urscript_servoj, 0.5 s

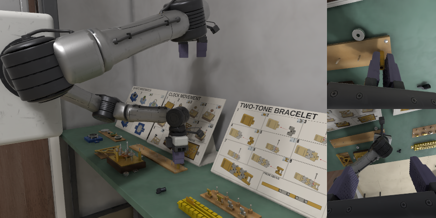R joints 108 1 -84 52 -79 106 -126, 607 22 452, 0 0 -100, 0 -100 0, 94. L joints 59 15 -74 80 59 -91 41, 544 29 45, 0 0 -100, -34 -94 0, 10. Torso joints 356. Base. Camera -39 -776 424, 53 83 -17, 84 -54 -2
servoj([1.8814, 0.0204, -1.4696, 0.9124, -1.3841, 1.8419, -2.2077]) # right
rq_move(0) # right
servoj([1.0245, 0.2553, -1.2947, 1.3915, 1.0300, -1.5842, 0.7156]) # left
rq_move(227) # left
set_torso([0.356])
set_base([0.000, 0.000, 0.0000])

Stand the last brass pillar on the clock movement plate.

servoj([1.8789, 0.0223, -1.4701, 0.9174, -1.3847, 1.8396, -2.2051]) # right
servoj([1.0695, 0.2716, -1.2816, 1.4496, 1.0734, -1.6385, 0.7474]) # left
rq_move(255) # left
set_torso([0.358])
set_base([0.000, 0.000, -0.0001])
